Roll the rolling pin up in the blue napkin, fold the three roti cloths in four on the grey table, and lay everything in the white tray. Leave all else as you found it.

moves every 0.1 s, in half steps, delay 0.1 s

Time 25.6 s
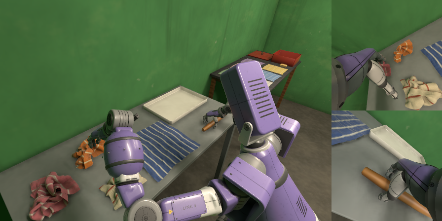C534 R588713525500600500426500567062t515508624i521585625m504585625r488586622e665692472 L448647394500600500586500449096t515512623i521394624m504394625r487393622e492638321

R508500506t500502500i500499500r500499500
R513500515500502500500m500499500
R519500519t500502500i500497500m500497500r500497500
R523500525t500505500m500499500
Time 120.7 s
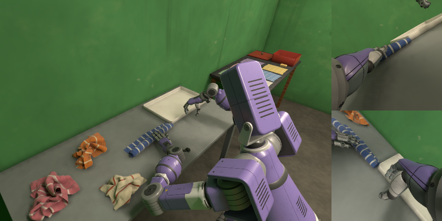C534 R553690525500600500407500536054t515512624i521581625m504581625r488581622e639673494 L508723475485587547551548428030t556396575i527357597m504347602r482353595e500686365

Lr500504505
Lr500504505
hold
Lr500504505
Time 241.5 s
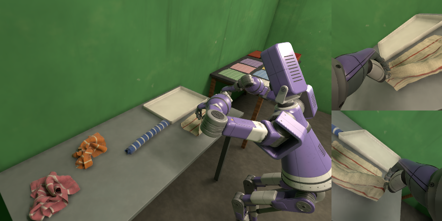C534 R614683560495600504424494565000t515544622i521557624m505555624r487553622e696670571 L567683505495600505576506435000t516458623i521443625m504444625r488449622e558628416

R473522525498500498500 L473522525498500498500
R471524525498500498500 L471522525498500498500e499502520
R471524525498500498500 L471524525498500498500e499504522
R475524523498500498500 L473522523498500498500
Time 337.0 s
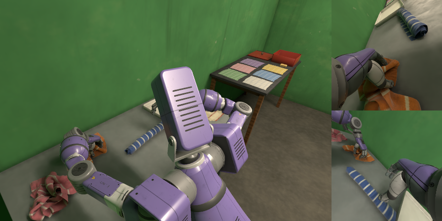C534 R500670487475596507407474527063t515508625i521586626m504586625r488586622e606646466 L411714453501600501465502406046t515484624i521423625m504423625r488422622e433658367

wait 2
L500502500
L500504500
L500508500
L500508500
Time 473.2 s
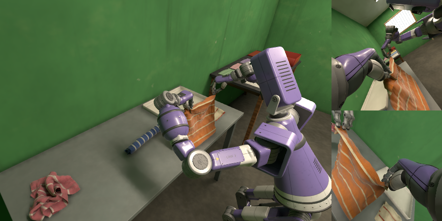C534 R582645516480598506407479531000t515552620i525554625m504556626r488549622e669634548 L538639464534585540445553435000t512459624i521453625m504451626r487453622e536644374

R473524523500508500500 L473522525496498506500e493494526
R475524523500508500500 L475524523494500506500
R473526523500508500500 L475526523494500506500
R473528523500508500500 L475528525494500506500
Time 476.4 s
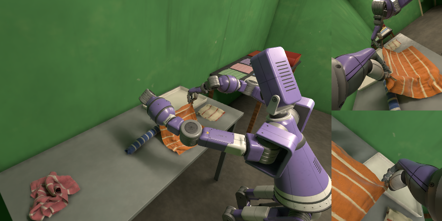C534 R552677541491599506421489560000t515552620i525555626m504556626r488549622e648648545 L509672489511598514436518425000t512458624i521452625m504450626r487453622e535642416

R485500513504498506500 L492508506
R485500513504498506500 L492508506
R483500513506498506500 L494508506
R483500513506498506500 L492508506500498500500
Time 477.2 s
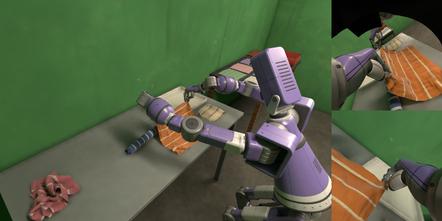C534 R546677547483598512421480557000t515552620i525555626m504556626r488549622e646649544 L506675492513598515437520425000t512458624i521452625m504450626r487453622e537642424

R492498510
R494500506502500502500 L498504504
R498500504502500502500 L498502500500500500500
L498502500
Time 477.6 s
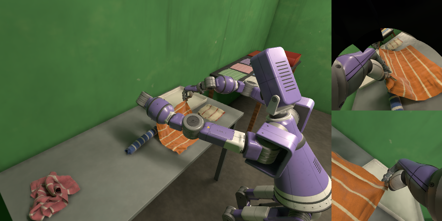C534 R543677549480597513421476556000t515552620i525555626m504556626r488549622e646649544 L505676493513598515437520425000t512458624i521452625m504450626r487453622e538641427

hold
hold
hold
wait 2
R504502496 L502500498
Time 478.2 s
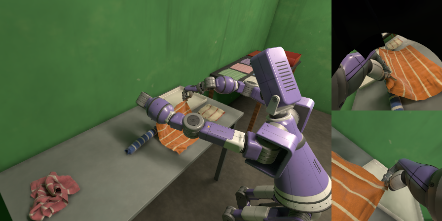C534 R543677549480597514421475556000t515552620i525555626m504556626r488549622e646649544 L505676493513598515437520425000t512458624i521452625m504450626r487453622e539641428

R508506492498502498500 L508502494
R517510485 L515506487
R523514477498502496500 L521510479
R531518473 L525514475e481520427
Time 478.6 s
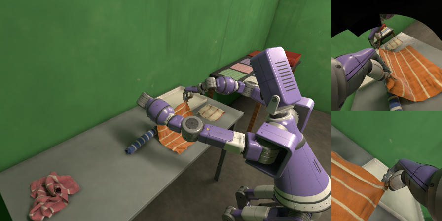C534 R545678547481597513421477557000t515552620i525555626m504556626r488549622e647650544 L506677492513598515437520425000t512458624i521452625m504450626r487453622e536643422

R533520471498502496500 L529516475
R533522471496502496500 L531520475500502500500
R531524471496502496500 L531520475
R533524471496502496500 L529522473498500500500
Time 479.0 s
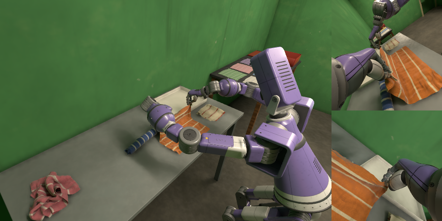C534 R552682542483598512421479558000t515552620i525555626m504556626r488549622e651652545 L512680487513598515437520425000t512458624i521452625m504450626r487453622e533648408

R533526471496502494500 L529524473498500502500
R533526471e514504503 L529528473498500502500
R531526473498502496500 L529530475
R531528475496502496500 L529532475498500502500
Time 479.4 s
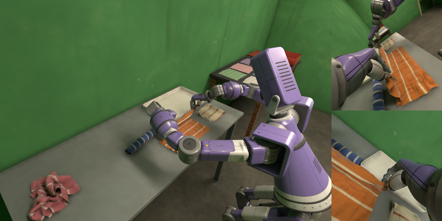C534 R559688536486599510421483559000t515552620i525555626m504556626r488549622e654654546 L518685481511598514436518425000t512458624i521452625m504450626r487453622e533651398

R531530475496502494500 L527532475498500502500
R531530475496500494500 L527532477496500502500
R531530473496500494500 L527534477496500502500
R529532473496500496500 L527534477e503504470
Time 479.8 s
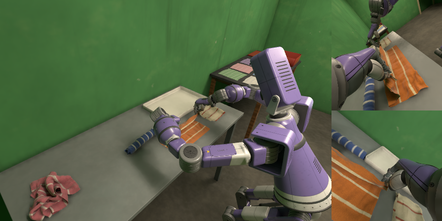C534 R565693531490599508421487560000t515552620i525555626m504556626r488549622e657656546 L524692476510599512436516425000t512458624i521452625m504450626r487453622e534654390

R529532473496500496500 L527536477498500502500
R527534477496500494500 L525536479496500502500
R525536479494500494500 L523538481496500504500
R521534483496500496500 L519538483496500504500
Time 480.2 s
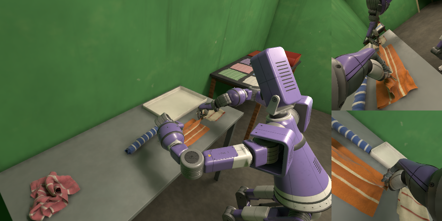C534 R571700525493600506421491561000t515552620i525555626m504556626r488549622e660659546 L529699472508599510436513424000t512458624i521452625m504450626r487453622e535656384

R517532485496500496500e508508500 L517534485
R510524488 L512526488498500502500
R506516494498500498500 L506518492
R504508498 L502508496498500502500
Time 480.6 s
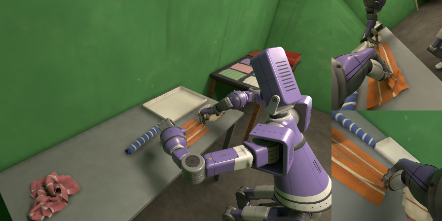C534 R575706522496600503421495561000t515552620i525555626m504556626r488549622e661661546 L533706469506600508436510424000t512458624i521452625m504450626r487453622e536657380

hold
hold
hold
R500502500 L500502498
R502502498500502498500 L504504498
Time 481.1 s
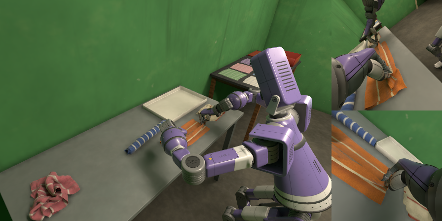C534 R576707522496600503421495561000t515552620i525555626m504556626r488549622e662662546 L533707468506600507436509424000t512458624i521452625m504450626r487453622e536658380

R506506496 L506506494498500500500
R508508494498502498500 L508508492496500502500
R510510492498502496500 L510510490
R510510492 L512512490498500504500
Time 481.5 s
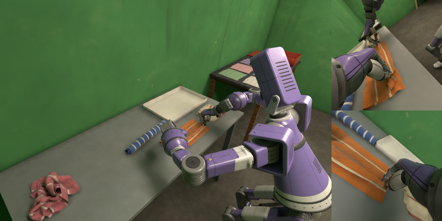C534 R577708521497600502421496562000t515552620i525555626m504556626r488549622e662663546 L534708467505600505436508424000t512458624i521452625m504450626r487453622e536658379

R510512490498500498500 L512512488496500504500
R510512492498500498500 L510512488
R510512492498500498500 L510512490496500502500
R508510494 L508512490496500502500
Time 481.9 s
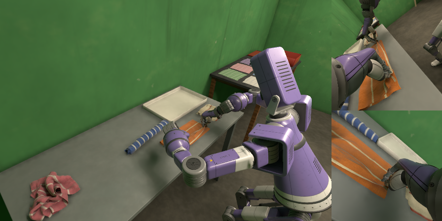C534 R579711519499600501422499562000t515552620i525555626m504556626r488549622e662664546 L537710465503600503435504424000t513458624i521452625m504450626r487453622e537658377

R506508494498500498500 L506508494
R504506496 L502506496498500502500
hold
L500502498
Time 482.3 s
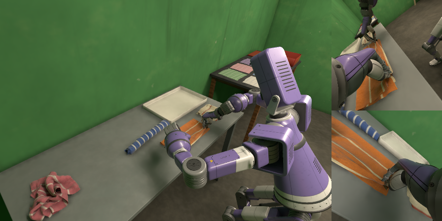C534 R580712518500600500422500562000t515552620i525555626m504556626r488549622e663664546 L538712464502600501435502424000t513458624i521452625m504450626r487453622e537658376

hold
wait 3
R502502500t503517491 Lt506469485i498518491r500499500
Rt502508496i495488495m500492496r500503500 L500502498500500502500t505478491i498511495m501507496r500498500
R504504498t500493502i496497498m500499498r500507500 L498504496t503497498i500497500m500497498r500490501
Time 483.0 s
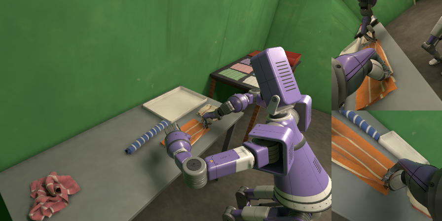C534 R580712518500600500422500562000t515552620i525555626m504556626r488549622e663664546 L538712463502600501435502424000t512458624i521452625m504450626r487453622e537658376

R504504498t500485504i497501499m500501499r500508500 L498506496498502504500t503501500i501497500m500498499r500494500
R504504498t501479505i498505500m501505499r500508500 L498504496t504508501i502491500m500493499r500490500
R504502498t502482504i498502499m501502499r500504500 L498502496t504506501i501495500m501497500r500498499
R504500496t501488502i499507500m500506500r500507500 L496500496t503510500i501491499m501492499r500493500
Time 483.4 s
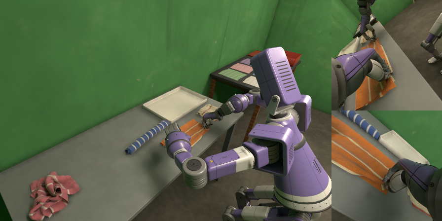C534 R581713517500600500422500562002t515540623i522557625m504557625r488557621e663665546 L538713463500600500435500424000t514460624i521446625m504446625r487445622e537658376

R504500496t500497500i500503500m500502500r500504500 L496500496t500503500i500498500m500498500r500498500
R504500496t500497500i500506501m500506501r500507500 L498500496t499506500i500494500m500494500r500493500
R506500496t499500499i500502500m500503500r500503500 L498500496t499503500i499497500m500497500r500496500
R506500494t500496500i500505500m500506500r500506500 L496500496t499505500i500494500m500494500r500494500
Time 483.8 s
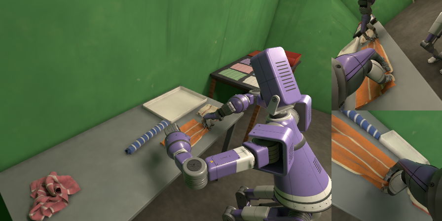C534 R582713517500600500422500562018t515530625i521563625m504563625r487563621e664665546 L537713462500600500435500424013t516467624i521439625m504440625r487440622e537658375

R504500494t500499500i500502500m500502500r500501500 L496500494t500502500i500498500m500498500r500498500
R504500496t500494500i500506500m500505500r500505500 L496500494t500505500i500496500m500495500r500495500
R504500496t500497500i500502500m500502500r500502500 L496500496t500503500i500498500m500498500r500497500
R506500496t500494500i500506500m500506500r500506500 L496500498t500505500i500495500m500495500r501495500
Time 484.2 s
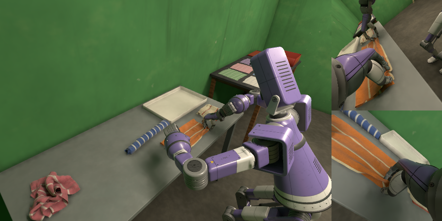C534 R583713516500600500422500562026t515527624i521568625m504568625r487568621e664665546 L536713461500600500435500424022t515472624i521435625m504434625r487434622e537658374

R504500496t500498500i500502500m500502500r500502500 L496500496t500502500i500498500m500498500r501498500
R504496496t500494500i500505500m500505500r500505500 L496496496t500505500i500495500m500495500r500496500
R504490496t500498500i500502500m500502500r500502500 L498490496t500503500i500498500m500498500r500498500
R502482498t500494500i500506500m500506500r500506500 L498482498t500505500i500495500m500495500r500495500
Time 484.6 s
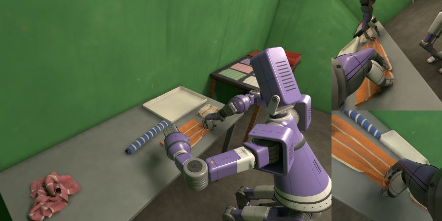C534 R584713515500600500422500562035t515522624i521572625m504572625r487573621e664665546 L536713460500600500435500424031t515476624i521430625m504430625r488430622e538658374

R500476500t500498500i500502500m500502500r500502500 L498474498t500502500i500498500m500498500r500497500e498484498
R496466502t500494500i500506500m500506500r500506500e490478504 L500466502t500506500i500494500m500494500r500494500
R490458504t500498500i500501500m500502500r500502500e486474503 L504458504t500503500i500498500m500498500r500498500
R486458505t500494500i500505500m500505500r500505500e486476503 L504460506t500506500i500494500m500494500r500494500
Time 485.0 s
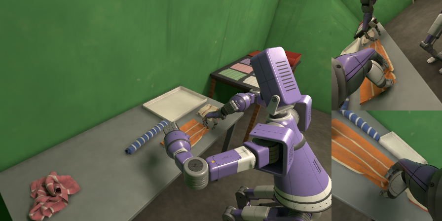C534 R584708515500600500422500562045t515517624i521577625m504577625r487577622e664663546 L535708460500600500435500424040t515480624i521426625m504425625r488425622e537655373

R486466505 L504466506r500496500
R492480504r500503500 L502480504
hold
hold
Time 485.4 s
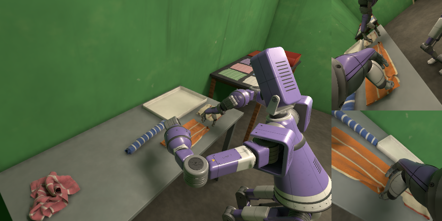C534 R582701516500600500422500562055t515512624i521582625m504582625r487582622e661659547 L536701461500600500435500424051t515486624i521420625m504420625r488419622e537653374

hold
R498502502502498500500t500503500i500499500m500499500r500497500
R498504506502494500500t501510500i500495500m500497500r500494500
R498508508500492500500t500506500m500495500r500495500
R500510510500492500500t500505500i500495500m500495500r500495500
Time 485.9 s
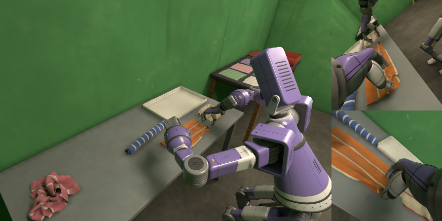C534 R581702517500600501420500560048t515517624i521579625m504580625r487579622e662659547 L536701461500600500435500424052t515486624i521420625m504420625r488419622e537653374

R498512508500492500500t500503500i500495500m500495500r500495500
R498516508500492500500t500503500i500495500m500495500r500495500
R498518508500492500500t500504500i500495500m500495500r500495500
R500518506t500504500i500495500m500495500r500495500
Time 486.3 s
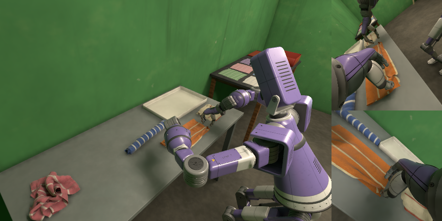C534 R581704518500600501417500555038t515520624i521573625m504574625r487573622e664660547 L536701461500600500435500424052t515486624i521420625m504420625r488419622e537653374

R500520504t500504500i500496500m500495500
R498522502500498500500t500504499i500497499m500498499
R498524500t501514497i500492498m500496499
R498526500t500502500i500499500m500499500
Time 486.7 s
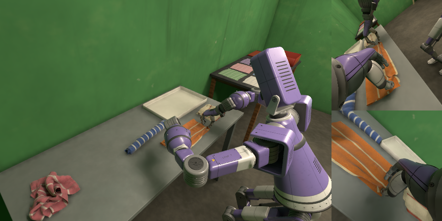C534 R581709519500600501415500553027t515526624i521568625m504569625r487569622e666662547 L536701461500600500435500424052t515486624i521420625m504420625r488419622e537653374

R498524500t500508498i500495499m500497499
R500520500t499494501i500504501m500501500
R500510500i500503501m500501501
hold
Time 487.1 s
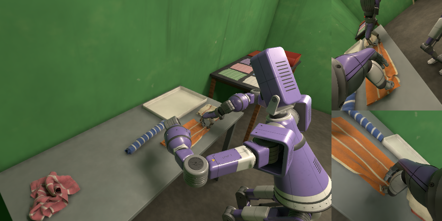C534 R580713519500600501415500553018t515532623i521564624m504566624r487568622e666664546 L536701461500600500435500424052t515486624i521420625m504420625r488419622e537653374

Rt500497501
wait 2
R500502500
R500504500
hold
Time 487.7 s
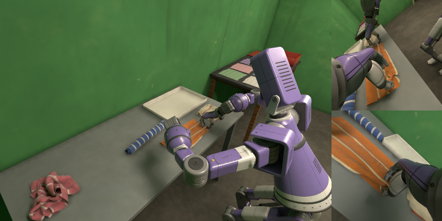C534 R580713519500600501415500553027t515525624i521568626m504568626r487568622e666664546 L536701461500600500435500424052t515486624i521420625m504420625r488419622e537653374

R500504500
hold
hold
hold
